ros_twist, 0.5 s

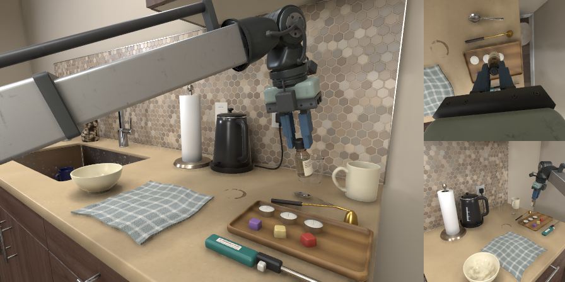R 973 278 196, 27 10 -96, 70 -70 12, 23. Camera 724 -178 291, 14 97 -19, 99 -14 -2

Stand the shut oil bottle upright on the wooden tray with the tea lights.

twist: {linear: {x: 0.086, y: -0.145, z: -0.126}, angular: {x: -0.16, y: 0.47, z: -0.18}}
gripper: {position: 0.000}
